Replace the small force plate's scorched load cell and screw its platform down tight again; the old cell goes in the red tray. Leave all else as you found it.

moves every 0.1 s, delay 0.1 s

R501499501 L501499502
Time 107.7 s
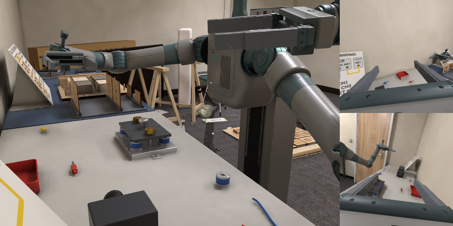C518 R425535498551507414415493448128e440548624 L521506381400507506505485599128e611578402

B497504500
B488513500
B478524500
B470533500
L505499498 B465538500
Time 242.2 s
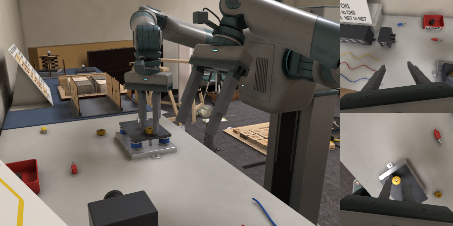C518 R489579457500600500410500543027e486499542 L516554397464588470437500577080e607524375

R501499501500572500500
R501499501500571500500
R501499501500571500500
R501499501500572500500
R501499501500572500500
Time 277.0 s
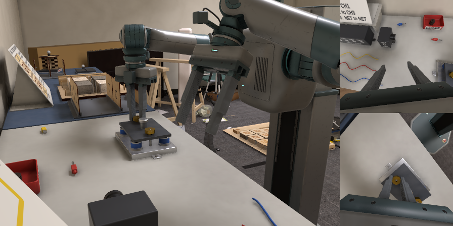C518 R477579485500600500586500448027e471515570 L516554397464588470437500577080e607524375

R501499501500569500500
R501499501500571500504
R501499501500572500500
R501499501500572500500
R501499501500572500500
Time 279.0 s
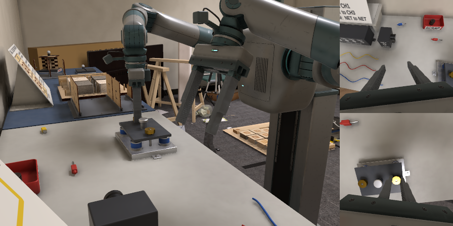C518 R477579485500600500496500600027e477496569 L516554397464588470437500577080e607524375

R501499501500572500500
R501499501500572500500e509481493
R501499501500568500500
R501499501500548500500
R501499501500526500500
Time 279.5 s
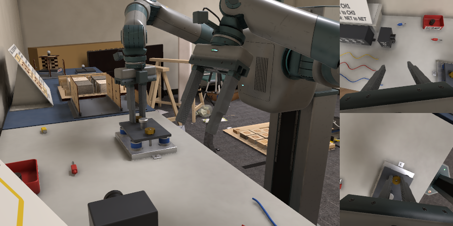C518 R477579485500600500583500556027e480488567 L516554397464588470437500577080e607523375

hold
hold
hold
hold
R501499501500497500510
R501499501500491500500
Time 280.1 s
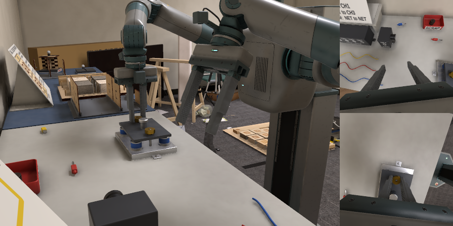C518 R477579485500600500590500543027e481486567 L516554397464588470437500577080e607523375

R501499501500471500500
R500499502500451500500
R500499502500437500500
R500500502500431500500
R500499501499429501500
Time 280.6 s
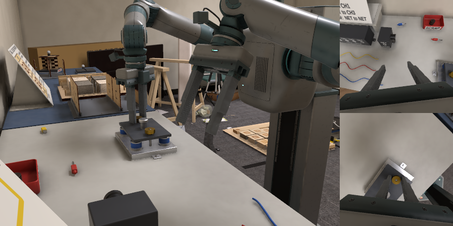C518 R477579485500600500553500585037e479490568 L516554397464588470437500577080e607523375

R500499501499428500500
R501499501500428500500e494517501
R500499501500428500500
R501499501500429500500
R500499501500429500500
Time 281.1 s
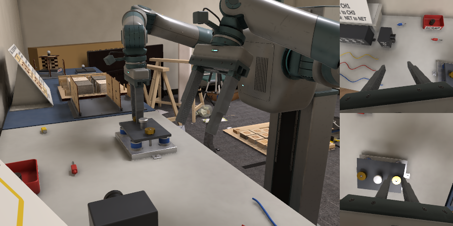C518 R477579485500600500453500589037e476498569 L516554397464588470437500577080e607524375

R501499501500429500500
R500500501499428500500e496514500
R501499502499428500500
R501499502500428500500
R501499501500428501500
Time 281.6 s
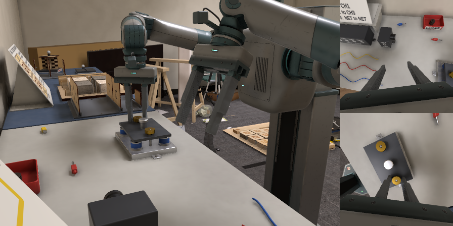C518 R477579485500600500400500505037e474504570 L516554397464588470437500577080e607524375

R500500501500428500500
R500500501500428500500
R500499502500429500500
R501499502500429500500e498511499
R501499501500428500500
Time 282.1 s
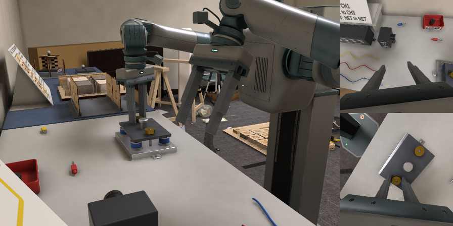C518 R477579485500600500446500416037e472509570 L516554397464588470437500577080e607524375

R501499501500428500500
R501499501500428500500
R500499501500428500500e499508498
R500499501500428500500
R500499501500428500500
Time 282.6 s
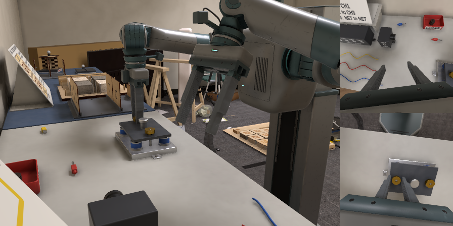C518 R477579485500600500546500411037e472513570 L516554397464588470437500577080e607524375

R501500501500433501500
R501500502500455501500
R501499501500483500483
R500499501500518500500
R501499501500545500500e501495500
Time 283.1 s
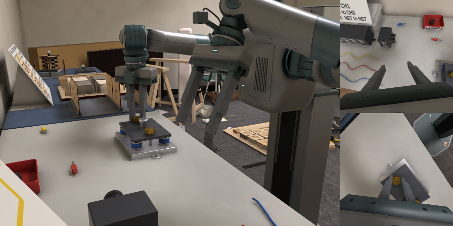C518 R477579485500600500591500458027e471516570 L516554397464588470437500577080e607524375

R501499501500562500500
R501499501500569500500
R501499501500572500504
R501499501500572500500e502491499
R501499501500572500500
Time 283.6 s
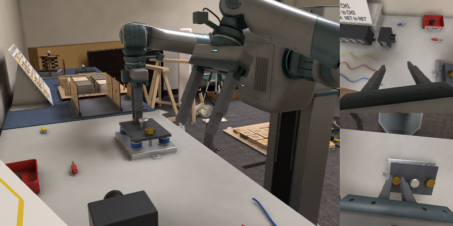C518 R477579485500600500524500403027e472513570 L516554397464588470437500577080e607524375

R501499501500572500500
R501499501500572500500
R501499501500572500500
R501499501500571500500e503488499
R501499501500571500500
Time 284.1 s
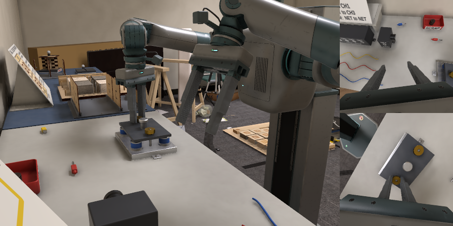C518 R477579485500600500428500431027e472509570 L516554397464588470437500577080e607524375

R501499501500572500500
R501499501500572500500
R501499501500572500500
R501499501500572500500
R501499501500572500500
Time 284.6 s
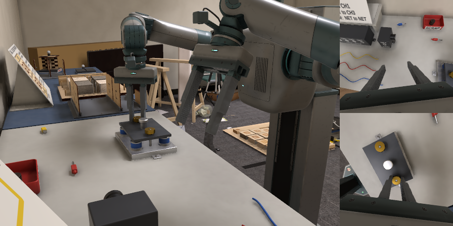C518 R477579485500600500404500527027e474504570 L516554397464588470437500577080e607524375

R501499501500572500500e505485497
R501499501500572500500
R501499501500571500500
R501499501500571500500
R501499501500572500500
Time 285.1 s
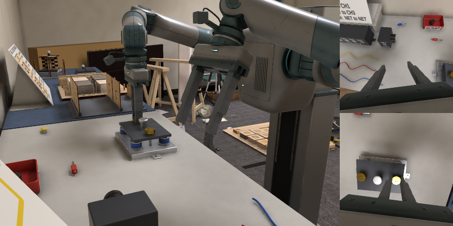C518 R477579485500600500475500597027e476498569 L516554397464588470437500577080e607524375

R501499501500572500500
R501499501500572500500e509482494
R501499501500572500500
R501499501500568500500
R501499501500549500500
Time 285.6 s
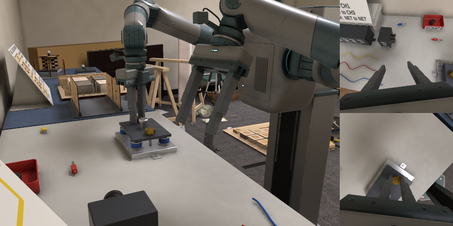C518 R477579485500600500571500570027e479491568 L516554397464588470437500577080e607524375

hold
hold
hold
hold
hold
R501499501500496500510
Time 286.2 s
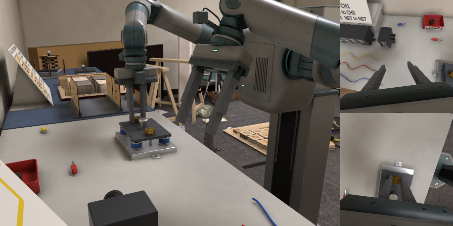C518 R477579485500600500590500543027e481487567 L516554397464588470437500577080e607524375

R501499501500489500500
R501499501500470500500
R500499501500451500500
R500499502500437500500
R500499501500431500500
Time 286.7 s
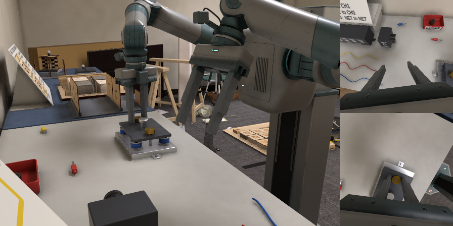C518 R477579485500600500574500567037e479490567 L516554397464588470437500577080e607524375

R500499502500429500500
R500499501500428500500
R500499501500428500500e494516502
R501499501499428500500
R501499502500429500500
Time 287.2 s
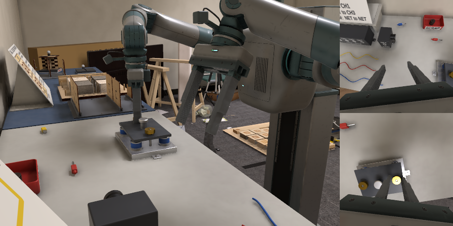C518 R477579485500600500481500598037e476498569 L516554397464588470437500577080e607524375

R501499502500429500500
R501500501500428500500
R500500501500428500500
R500500501500428500500e497512500
R500499501499428500500
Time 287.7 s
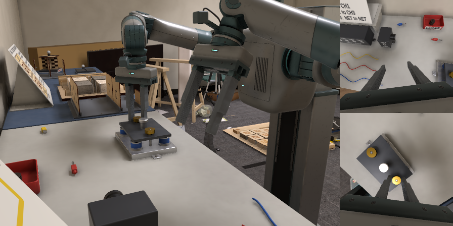C518 R477579485500600500406500533037e474504570 L516554397464588470437500577080e607524375

R501499501500428500500
R501499501500428500500
R500499501500429500500
R500499501500429500500
R500499502500429500500
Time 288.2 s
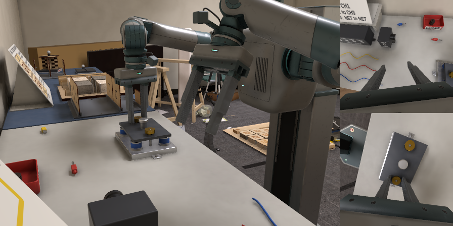C518 R477579485500600500424500435037e473509570 L516554397464588470437500577080e607524375

R501499502500428500500e498510500
R501499502500428500500
R501499501500428500500
R500499501500428500500
R500499501500428500500
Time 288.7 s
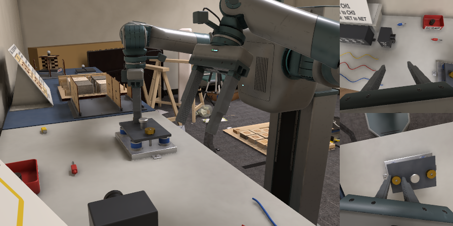C518 R477579485500600500518500402037e472513570 L516554397464588470437500577080e607523375

R501500501500428500500e500506497
R501500501500433501500
R501499501500454501500
R501498501500483500483
R500499501500517500500
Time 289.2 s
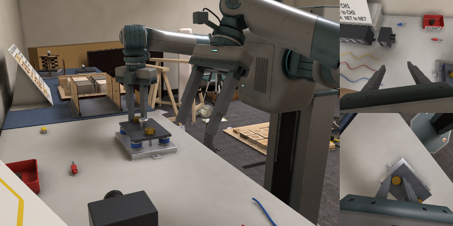C518 R477579485500600500591500458037e471516570 L516554397464588470437500577080e607524375

R500499501500544500500
R501499501499560500500
R501499501499567500500
R501499501500569500500
R501499501500569500504
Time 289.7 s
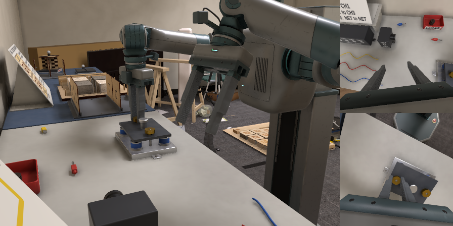C518 R477579485500600500556500417027e472514570 L516554397464588470437500577080e607524375

R501499501500569500500e502490499
R501499501500569500500
R501499501500570500500
R501499501500570500500
R501499501500569500500
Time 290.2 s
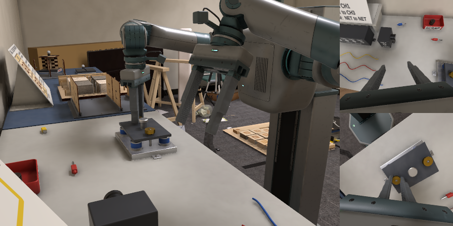C518 R477579485500600500460500408027e472510570 L516554397464588470437500577080e607524375

R501499501500569500500
R501499501500569500500
R501499501500569500500e503489498
R501499501500569500500
R501499501500569500500
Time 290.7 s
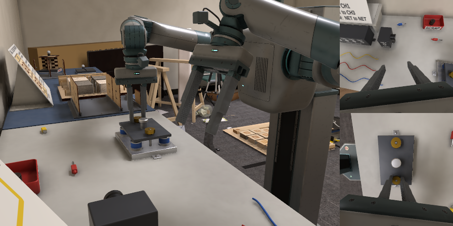C518 R477579485500600500401500485027e473507570 L516554397464588470437500577080e607524375

R501499501500570500500
R501499501500570500500e504488498
R501499501500569500500
R501499501500569500500
R501499501500569500500
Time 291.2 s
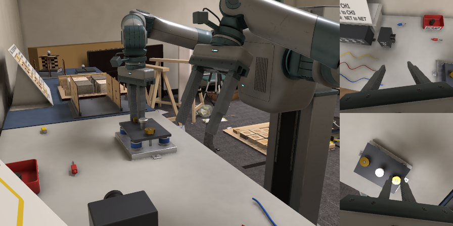C518 R477579485500600500434500575027e475501570 L516554397464588470437500577080e607524375

R501499501500570500500e506485496
R501499501500570500500
R501499501500571500500
R501499501500571500500
R500499501500569500490
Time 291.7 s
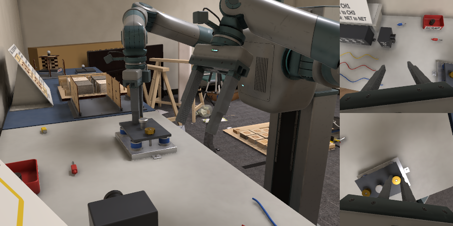C518 R477579485500600500527500596029e477495569 L516554397464588470437500577080e607524375

R500499502500560500500
R500499502500548500500
R501499502500530500500
hold
hold
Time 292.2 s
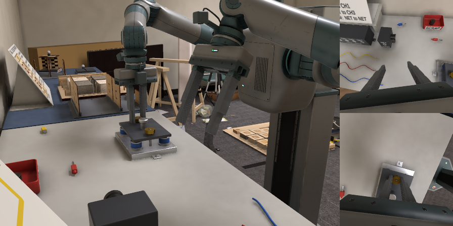C518 R477580485500600500587500548028e479489567 L516554397464588470437500577080e607524375

hold
hold
R501499502500502500518
hold
hold
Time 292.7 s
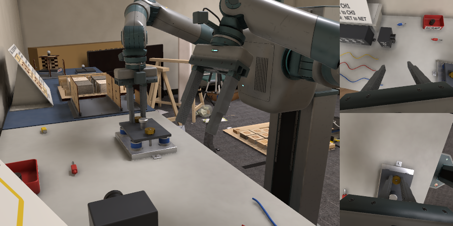C518 R477580485500600500590500545042e480489567 L516554397464588470437500577080e607524375

R500499501
R500498501
R500494501
R501488501
R501478502499497501500
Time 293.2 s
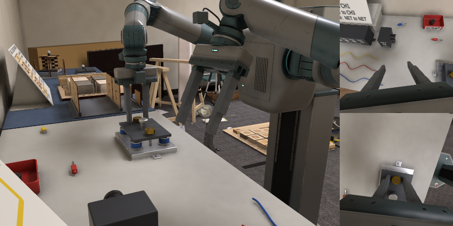C518 R477579485500600500590500543046e480489568 L516554397464588470437500577080e607524375

R502469503498493502534
R505461506495482506500e507477518
R508456510493470511500
R511453514491458516500
R514451516490450520500
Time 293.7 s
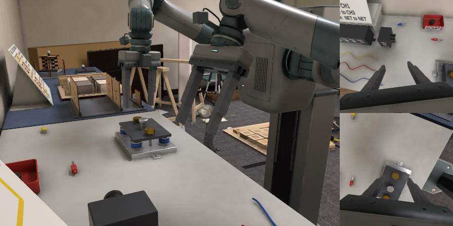C518 R478565487492599493577510563080e482481573 L516554397464588470437500577080e607524375

R514452517492448523500
R514455516494450524500
R512463513496460521500
R509473509498471516500
R506485506499484509500
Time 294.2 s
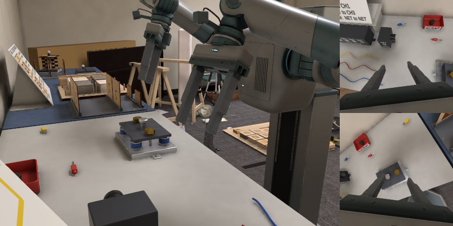C518 R484547493473592472513533594080e486472593 L516554397464588470437500578080e607524375

R503493503
hold
hold
hold
hold
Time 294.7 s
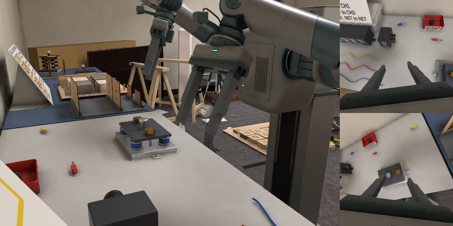C518 R485544493471590469502533594080e486471597 L516554397464588470437500577080e607524375

hold
hold
hold
hold
hold
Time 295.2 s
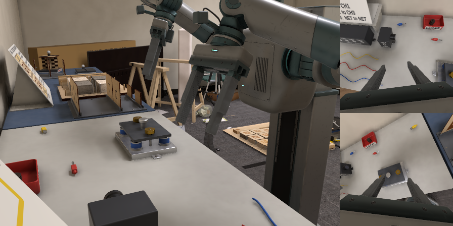C518 R485544493471591469502533594080e486471597 L516554397464588470437500577080e607524375

done
